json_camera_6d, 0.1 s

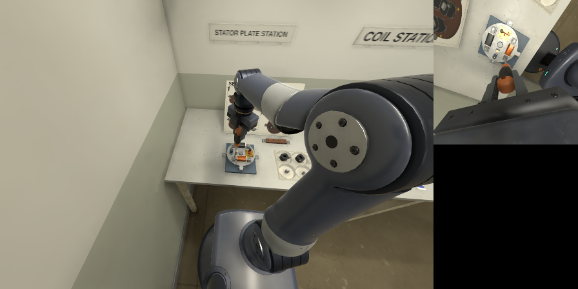R 92 -43 598, 0 61 79, 64 61 -48, 31. Base. Head 6 53. Camera 1531, 0 -61 -79
{"arm": {"position": [0.092, -0.043, 0.598], "rotation": [0.772, -0.502, 0.389, 0.635, 0.609, -0.476], "gripper": 0.031}, "base": [0.000, 0.000, 0.000], "head": [0.098, 0.918]}

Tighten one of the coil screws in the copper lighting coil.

{"arm": {"position": [0.091, -0.044, 0.598], "rotation": [0.359, -0.738, 0.571, 0.933, 0.282, -0.223], "gripper": 0.000}, "base": [0.000, 0.000, 0.000], "head": [0.097, 0.918]}
